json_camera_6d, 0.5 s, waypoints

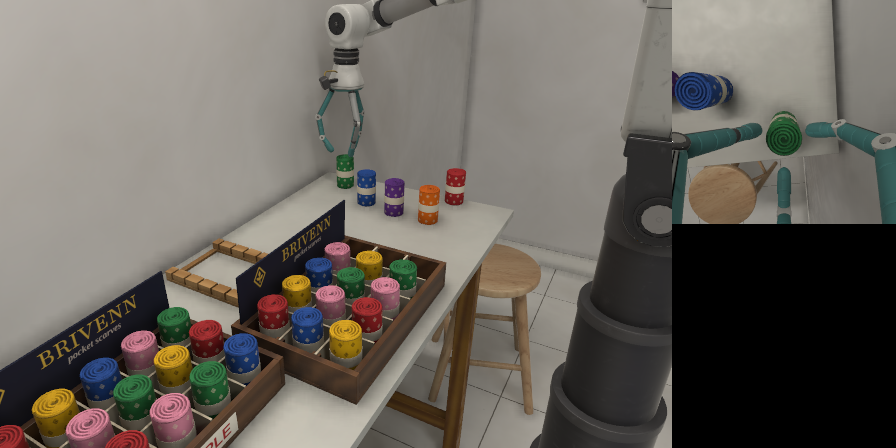R 22 -188 1302, -1 91 42, -39 -39 83, 54, tips 0 -34 200, 29 17 200, -29 17 200. Base. Camera 531, -2 -89 -46
{"arm": {"position": [0.022, -0.188, 1.302], "rotation": [-0.921, 0.159, -0.355, -0.389, -0.391, 0.834], "gripper": 0.054, "thumb": [0.000, -0.034, 0.200], "index": [0.029, 0.017, 0.200], "middle": [-0.029, 0.017, 0.200]}, "base": [0.000, 0.000, 0.000]}

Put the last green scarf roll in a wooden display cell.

{"arm": {"position": [0.024, -0.159, 1.314], "rotation": [-0.921, 0.159, -0.355, -0.389, -0.392, 0.834], "gripper": 0.053, "thumb": [0.000, -0.033, 0.199], "index": [0.029, 0.017, 0.200], "middle": [-0.028, 0.016, 0.200]}, "base": [0.000, 0.000, 0.000]}
